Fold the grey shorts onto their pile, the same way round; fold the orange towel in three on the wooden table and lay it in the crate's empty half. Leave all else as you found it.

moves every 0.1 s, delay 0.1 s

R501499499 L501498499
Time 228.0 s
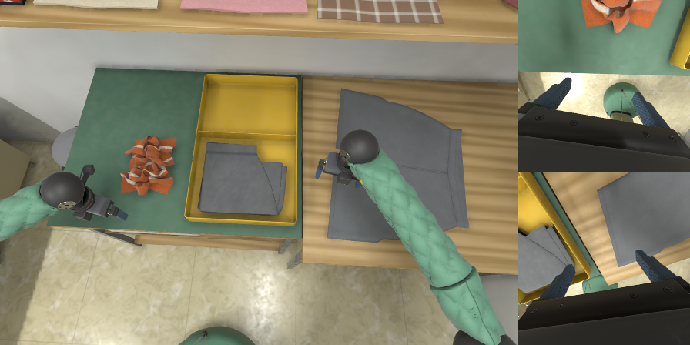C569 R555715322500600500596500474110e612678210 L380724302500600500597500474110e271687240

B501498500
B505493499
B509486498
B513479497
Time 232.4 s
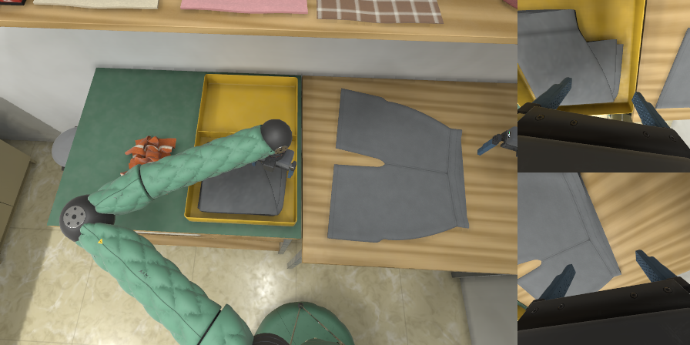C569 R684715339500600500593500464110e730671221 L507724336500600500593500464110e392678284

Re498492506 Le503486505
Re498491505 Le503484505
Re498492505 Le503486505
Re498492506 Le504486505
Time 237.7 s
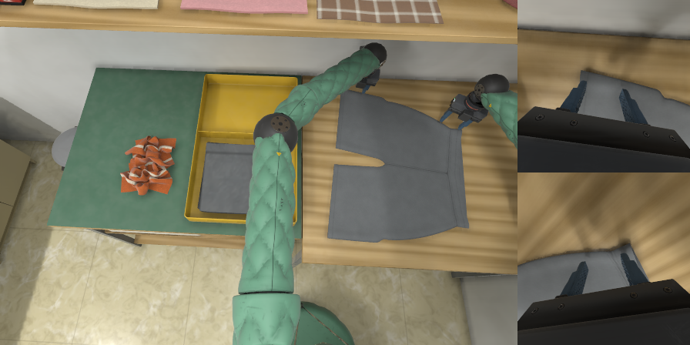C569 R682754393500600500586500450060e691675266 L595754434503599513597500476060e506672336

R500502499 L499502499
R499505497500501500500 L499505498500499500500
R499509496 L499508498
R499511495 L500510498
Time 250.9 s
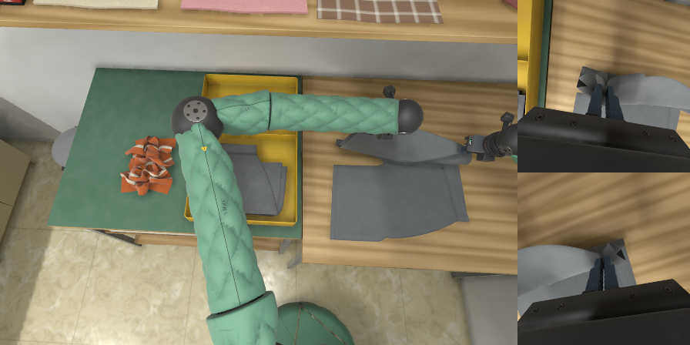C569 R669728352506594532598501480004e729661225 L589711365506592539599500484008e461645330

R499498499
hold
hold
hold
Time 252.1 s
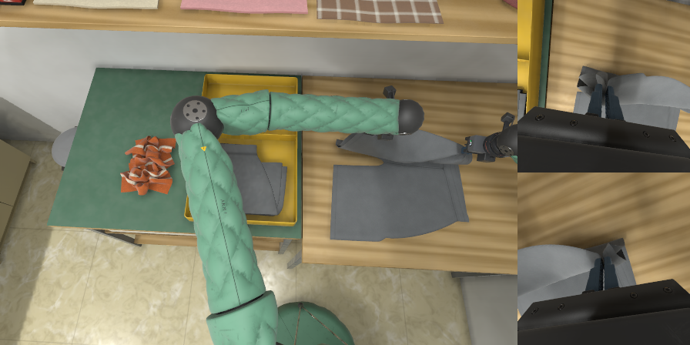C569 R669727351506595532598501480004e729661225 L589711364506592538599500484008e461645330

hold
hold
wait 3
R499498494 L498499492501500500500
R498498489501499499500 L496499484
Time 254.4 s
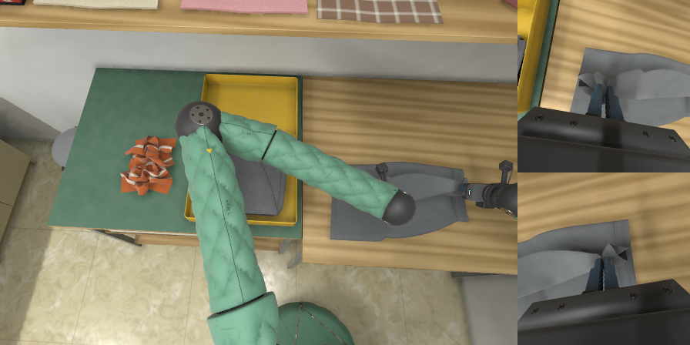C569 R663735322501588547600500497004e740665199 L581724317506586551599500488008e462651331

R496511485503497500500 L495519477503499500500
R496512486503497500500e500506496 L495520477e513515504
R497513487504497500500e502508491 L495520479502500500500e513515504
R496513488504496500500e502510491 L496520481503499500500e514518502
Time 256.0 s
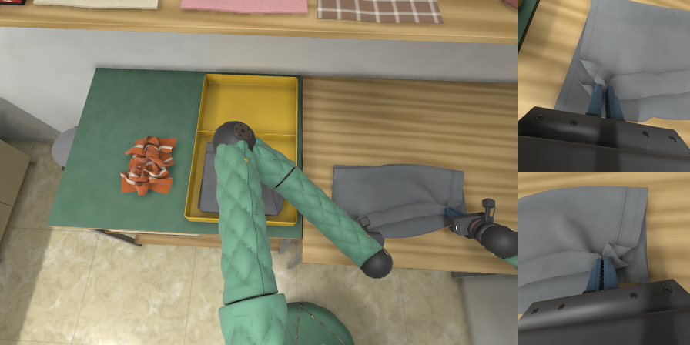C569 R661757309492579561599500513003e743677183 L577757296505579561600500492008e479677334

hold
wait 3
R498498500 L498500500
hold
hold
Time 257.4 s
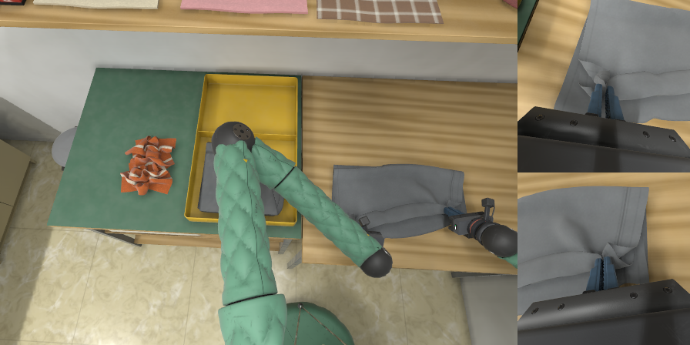C569 R661757309492579561599500513003e743678183 L577757297505579561600500492008e478677333

R500498508 L500499508 B492498500
R500498509 L500499509501500499500e496495500 B490498500
R501499511 L501499511 B488497500
R501498513 L501498512500500500500 B487497500
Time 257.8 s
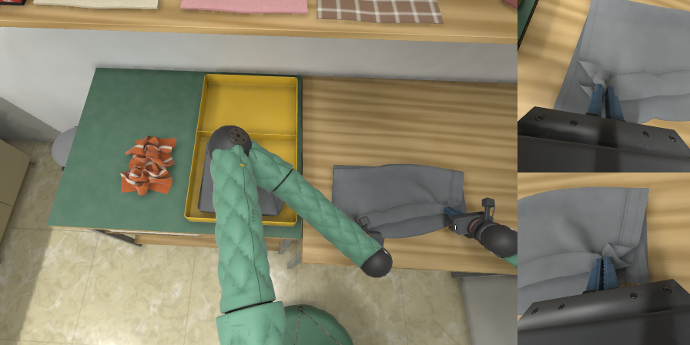C569 R660757309492579561599500513003e742677182 L577757297505579562600500492008e476675330

R501498514 L501499514 B486497500
R501499514 L501499515 B485497499
R501499515 L501499515e495494500 B484497500
R502498514 L501499513e498494500 B485497500
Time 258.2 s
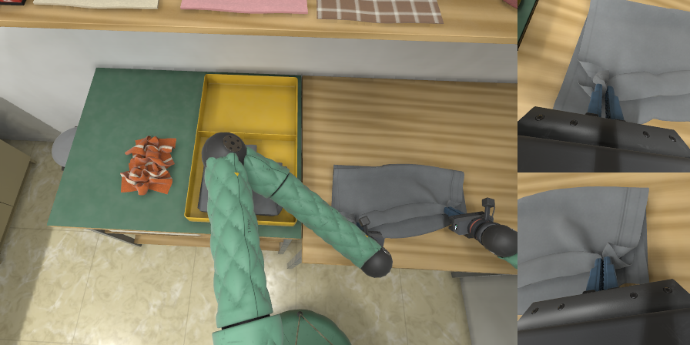C569 R661757309492579561599500513003e740678180 L578757297505579561600500492008e473674323

R501498515 L501499514 B485497500
R502498514 L502499514 B485497500
R501498513 L501499514 B486497500
R501498513 L501498513 B487498500
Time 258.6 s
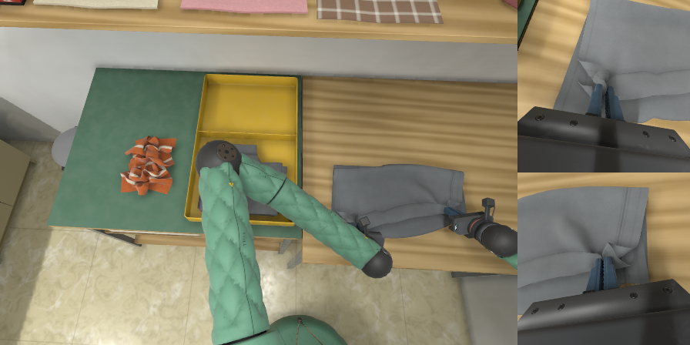C569 R661757309492579561599500513003e737678178 L578757296505579561600500492008e470672316

R500499512 L501499512 B488498500
R500499510 L500499510e499497500 B489498500
R501499508 L500499508e501497500 B490498500
R500498506 L501499506e500497501 B493498500
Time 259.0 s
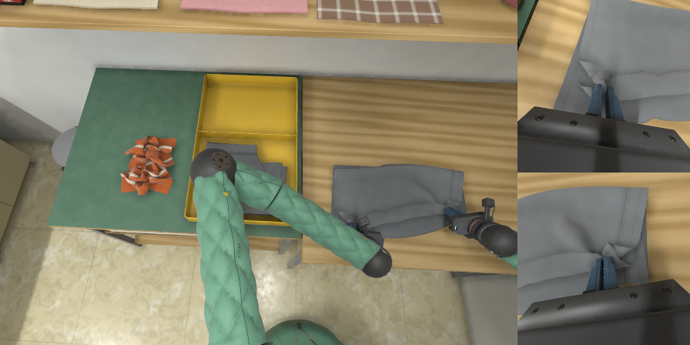C569 R661757309492579561599500513003e735678177 L577757297505579561600500492008e467670311

R499498504 L500499504 B495499500
R499499503 L499499503 B497499500
hold
hold
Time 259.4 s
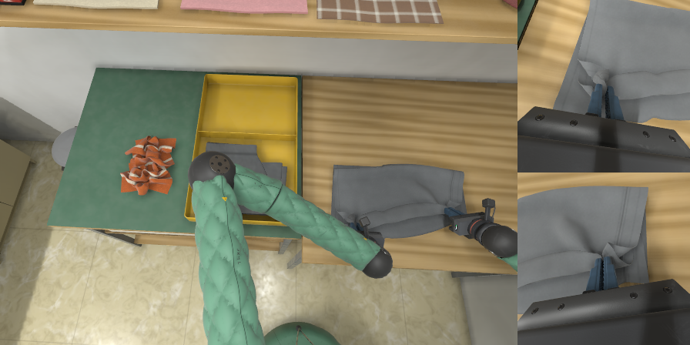C569 R661757309492579561599500513003e734678176 L578757296505579562600500492008e467669308

R499498499
hold
hold
hold
R499496500503500500500 L499497500503500500500
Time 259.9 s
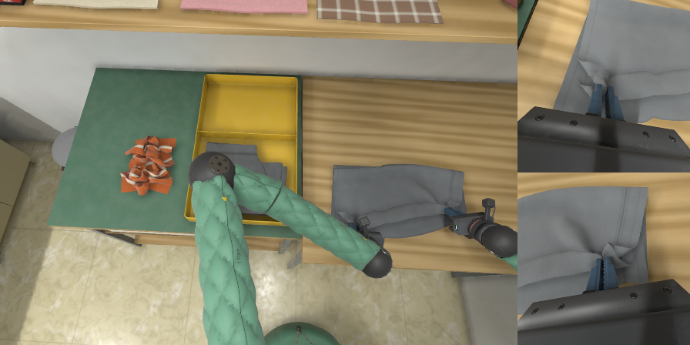C569 R661757309492579561599500513003e735678176 L578757296505579562600500492008e466669308

R499494500506500501500 L499494500506500499500
R499493500509500501500 L499492499509500499500
R499491501511500501500 L499491499511500499500
R499490500512500502500 L499491500512500499500e513501502
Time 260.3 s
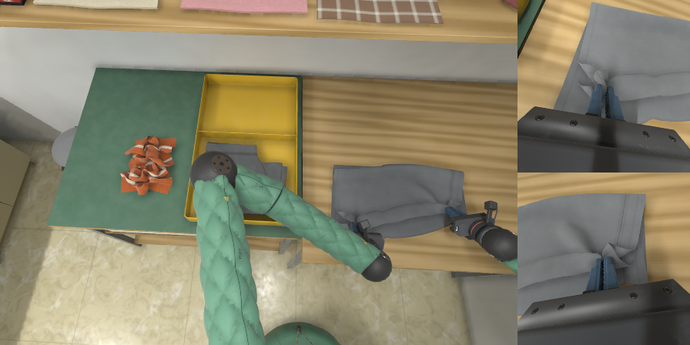C569 R661755309491574567599500513003e735680172 L577755297506573568600500492008e468670309

R498490501513499502500 L498491501512500499500e514499502
R498491501513499502500 L499490500512500499500
R499491501512500502500 L499491500512499499500
R499491500510500501500 L499492500510499500500
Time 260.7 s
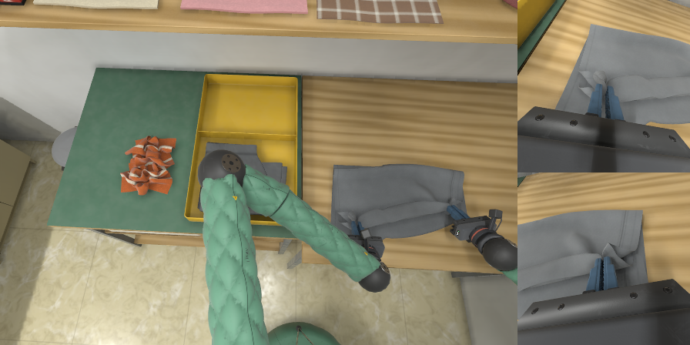C569 R661752310489560579599500513003e736687166 L577752297507560580600500492008e473669309

R498493500507500501500 L499494500507500500500
R498494501507500501500e495525492 L498494500507500499500
R497495501507499501500e491540487 L498495499507500499500
R496495501506499501500e487548486 L499495499506500500500
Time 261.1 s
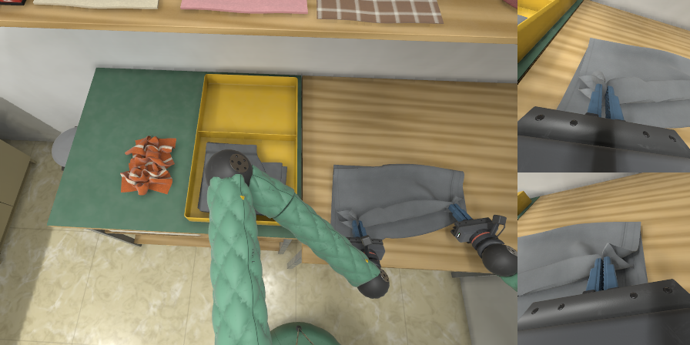C569 R660749310488550586599500513003e735694160 L577749297507549587600500492008e477670310

R497495501506500501500e485550486 L499495500505500500500
R501495500506501500500e484548485 L499495500505500499500
R502495499506501500500e484542486 L499495499505500499500
R501496499505500501500e484536489 L499495499505500500500
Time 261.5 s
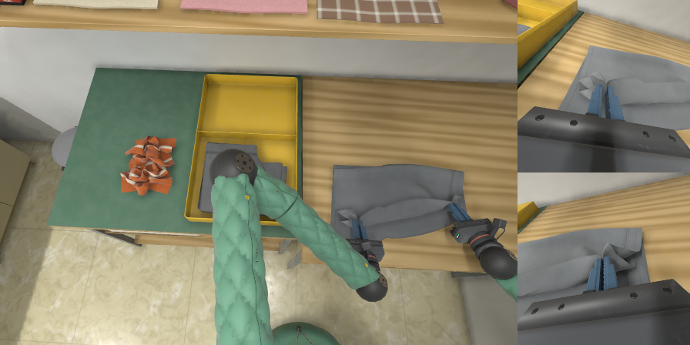C569 R660747311488542590599500514003e730714152 L577748297507542591600500492008e479670310

R500497500503500500500e488524495
Re495509501 L499499500
R498498500501500500500
R498499499
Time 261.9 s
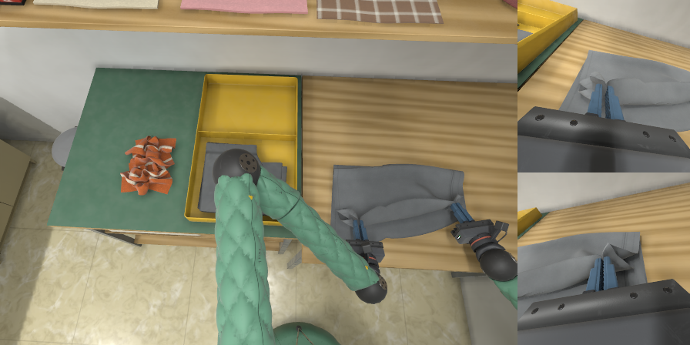C569 R661747311488538592599500513003e726724148 L577747297507538592600500492008e481670310

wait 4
R498498499
hold
hold
L498499499
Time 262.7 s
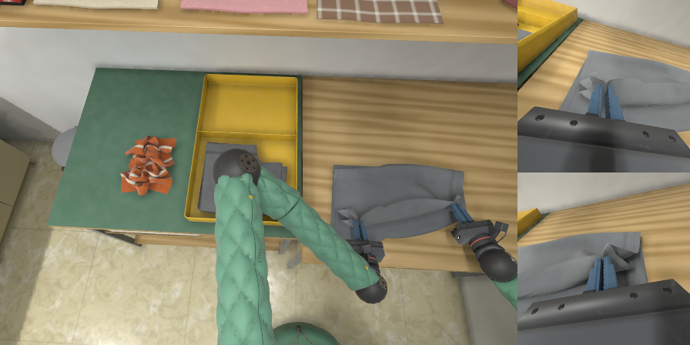C569 R661747311488537592599500513003e726724148 L577747297507538592600500492008e481670310

R501499500e496506502 L496498499
R502498500e495508501 L495498499
R502498500e496507501 L495498499501499500500
R503497500 L494498499
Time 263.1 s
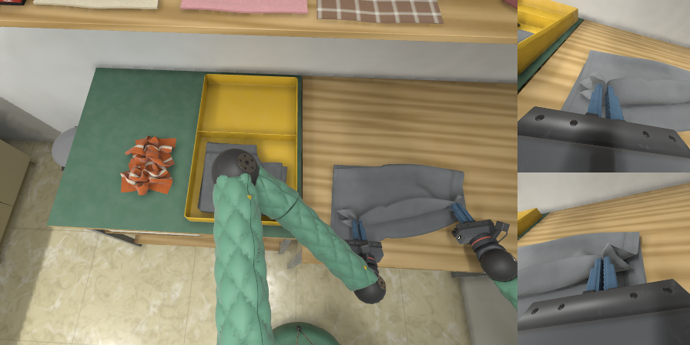C569 R662747311488537592599500513003e725726147 L576747297507538592600500492008e480670310

R503498499 L495498499
R502498499 L496498499
R500498500 L497498499
hold
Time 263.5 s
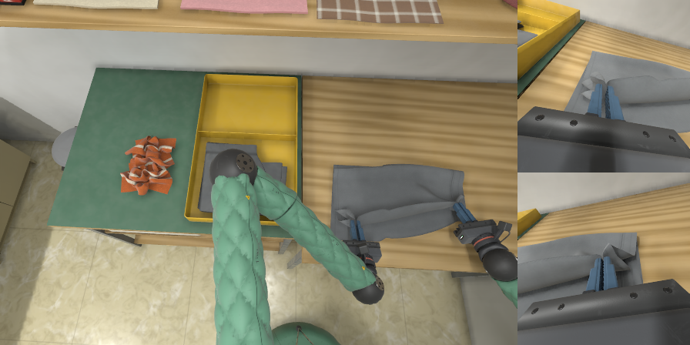C569 R663747311488537592599500513003e725726147 L575746297507537593600500493008e479670310

hold
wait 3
R499498498500500500532 L498499498500500499527
R499498496500500500540 L498499496500500499540
R499498495500500500540 L498499495500500500540
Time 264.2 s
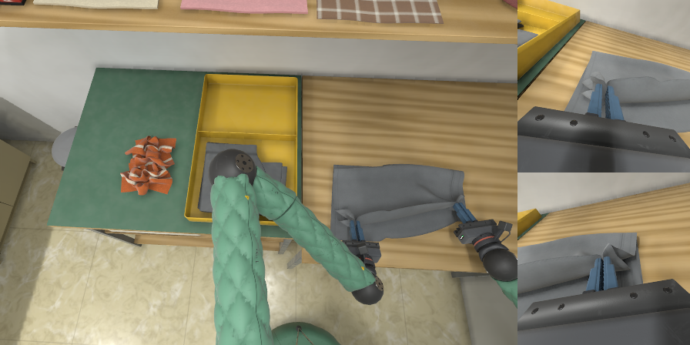C569 R663746311488537592599500513003e725726147 L574746297507537593600500493008e479670310

R498499494500500500540 L498499493500500500540e505501500
R498499491500500500523e498505497 L498499491500500500523e506501500
R498498489e497508493 L498498489
R497497485e496509490 L497497486
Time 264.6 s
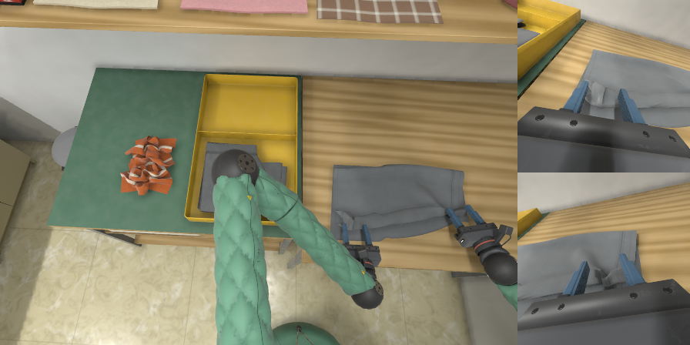C569 R663746307488537592599500513054e725726144 L574746293507537593600500493054e480670310

R497495483e498504489 L497496483
R497494482e501499489 L497494482e511500501
R497491485 L498492484e525477504
R498495491 L498495491e523475503
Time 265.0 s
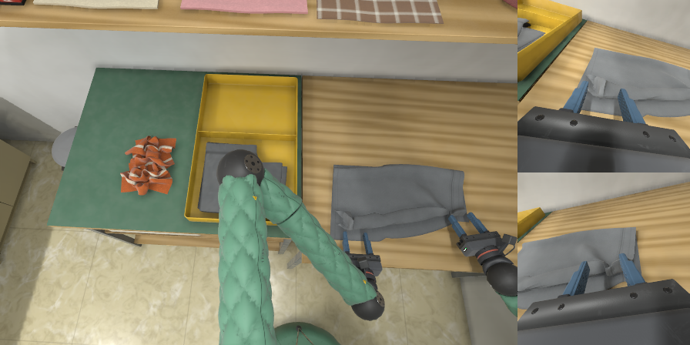C569 R662745300488538592599500513054e725727138 L573744286507537592600500493054e484671311

Le511487501
hold
hold
hold
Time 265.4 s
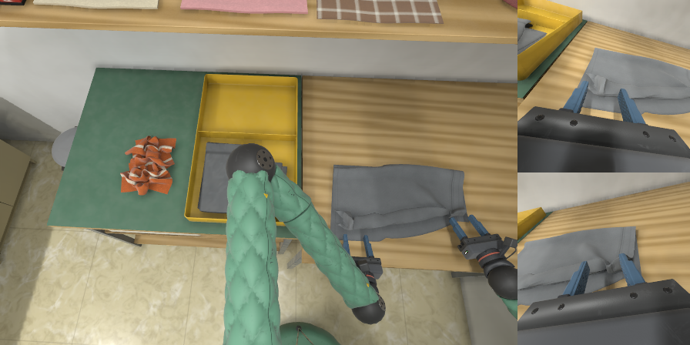C569 R662744299487537592599500513054e725726136 L573744285507537593600500493054e490665311

hold
hold
R500498499 L499498498
hold
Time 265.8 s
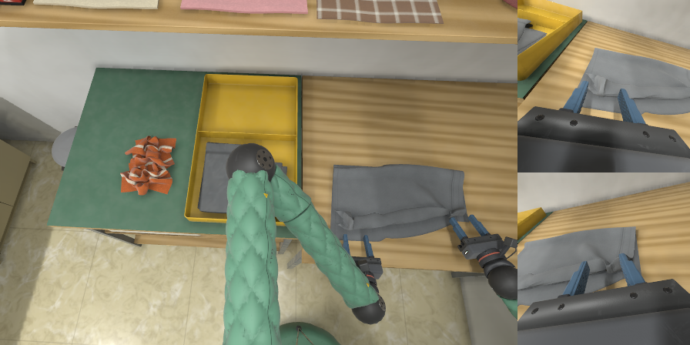C569 R662744299487537592599500513054e725726136 L573744285507537593600500493054e490665311

R499498499 L499499499
hold
hold
R497495502496501499504 L501495503497500500505
R495492504492501498512 L503491507492500500512
